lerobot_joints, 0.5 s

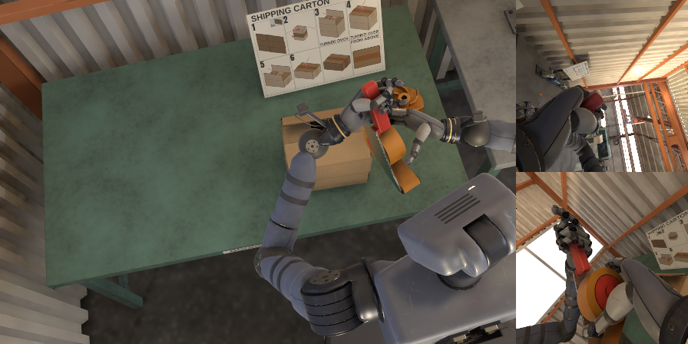R joints 40 58 -67 115 6 21 135, 426 -41 408, -31 95 1, 94 30 14, 96, tips 16 -22 117, 21 116 118, 3 116 119, -13 116 116, -29 113 96. L joints 30 18 -32 109 116 -36 57, 458 -52 568, -42 -72 55, -80 58 16, 0, tips 21 -68 101, 22 -72 127, 5 -30 81, -9 -25 79, -32 -68 113. Torso joints 854. Base. Camera -91 281 1674, 39 1 -92, -27 -95 -12
{"right_j1.pos": 39.7, "right_j2.pos": 58.1, "right_j3.pos": -67.1, "right_j4.pos": 115.5, "right_j5.pos": 6.3, "right_j6.pos": 21.5, "right_j7.pos": 135.5, "right_grip.pos": 100, "right_thumb_x.pos": 15.5, "right_thumb_y.pos": -21.9, "right_thumb_z.pos": 117.2, "right_index_x.pos": 20.7, "right_index_y.pos": 115.8, "right_index_z.pos": 118.0, "right_middle_x.pos": 3.5, "right_middle_y.pos": 116.5, "right_middle_z.pos": 119.5, "right_ring_x.pos": -12.6, "right_ring_y.pos": 116.3, "right_ring_z.pos": 115.9, "right_little_x.pos": -28.5, "right_little_y.pos": 113.2, "right_little_z.pos": 95.9, "left_j1.pos": 30.5, "left_j2.pos": 18.4, "left_j3.pos": -31.8, "left_j4.pos": 109.3, "left_j5.pos": 115.7, "left_j6.pos": -35.9, "left_j7.pos": 57.4, "left_grip.pos": 0, "left_thumb_x.pos": 21.1, "left_thumb_y.pos": -68.2, "left_thumb_z.pos": 100.7, "left_index_x.pos": 22.0, "left_index_y.pos": -72.4, "left_index_z.pos": 127.2, "left_middle_x.pos": 4.7, "left_middle_y.pos": -30.0, "left_middle_z.pos": 80.8, "left_ring_x.pos": -8.5, "left_ring_y.pos": -25.4, "left_ring_z.pos": 78.9, "left_little_x.pos": -32.3, "left_little_y.pos": -68.1, "left_little_z.pos": 113.0, "t1.pos": 854.5, "forward.pos": 0.0, "left.pos": 0.0, "turn_left.pos": 0.0}

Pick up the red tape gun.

{"right_j1.pos": 41.6, "right_j2.pos": 63.8, "right_j3.pos": -67.4, "right_j4.pos": 109.8, "right_j5.pos": 7.0, "right_j6.pos": 31.9, "right_j7.pos": 138.4, "right_grip.pos": 100, "right_thumb_x.pos": 15.5, "right_thumb_y.pos": -22.2, "right_thumb_z.pos": 117.0, "right_index_x.pos": 20.7, "right_index_y.pos": 116.3, "right_index_z.pos": 117.7, "right_middle_x.pos": 3.5, "right_middle_y.pos": 116.5, "right_middle_z.pos": 119.5, "right_ring_x.pos": -12.4, "right_ring_y.pos": 116.6, "right_ring_z.pos": 115.9, "right_little_x.pos": -28.3, "right_little_y.pos": 113.6, "right_little_z.pos": 95.7, "left_j1.pos": 30.7, "left_j2.pos": 18.7, "left_j3.pos": -32.0, "left_j4.pos": 109.6, "left_j5.pos": 115.5, "left_j6.pos": -35.6, "left_j7.pos": 58.0, "left_grip.pos": 0, "left_thumb_x.pos": 20.7, "left_thumb_y.pos": -83.4, "left_thumb_z.pos": 86.3, "left_index_x.pos": 21.3, "left_index_y.pos": -58.3, "left_index_z.pos": 125.1, "left_middle_x.pos": 6.0, "left_middle_y.pos": -29.5, "left_middle_z.pos": 77.4, "left_ring_x.pos": -8.5, "left_ring_y.pos": -24.6, "left_ring_z.pos": 77.9, "left_little_x.pos": -30.6, "left_little_y.pos": -68.1, "left_little_z.pos": 113.0, "t1.pos": 854.6, "forward.pos": 0.0, "left.pos": 0.0, "turn_left.pos": 0.0}
